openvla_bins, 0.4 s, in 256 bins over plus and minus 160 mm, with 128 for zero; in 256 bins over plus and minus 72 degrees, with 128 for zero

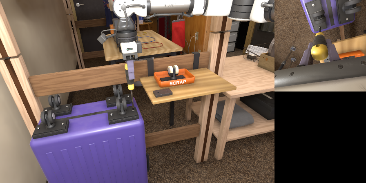R -24 -65 646, 8 87 48, -15 -47 87, 32. Base. Camera 1101, -7 -87 -48

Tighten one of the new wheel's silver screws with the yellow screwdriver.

126 130 125 135 206 171 55 128 128 128
